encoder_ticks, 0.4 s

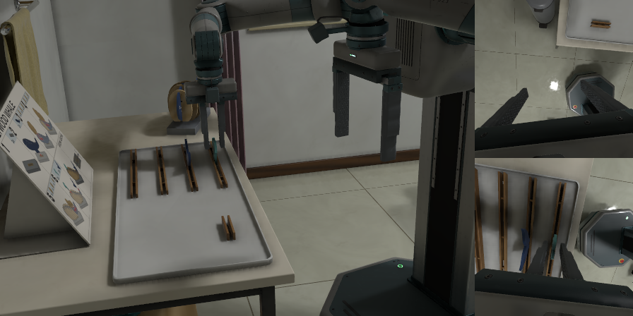R joints 80 46 -89 117 -99 88 -5, 529 -217 804, 0 0 -100, -97 24 0, 29. L joints 103 69 -87 122 102 -100 55, 471 378 985, 0 0 -100, 0 -100 0, 128. Torso joints 621. Base. Camera 1045 1214 1353, -35 -86 -36, -92 39 -5
2957,2572,1041,3380,923,3048,1991,29,3218,2833,1060,3439,3209,908,2668,128,621,0,0,2048

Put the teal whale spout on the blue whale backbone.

2969,2574,1048,3383,938,3059,1991,0,3218,2833,1060,3439,3209,908,2668,128,622,0,0,2048
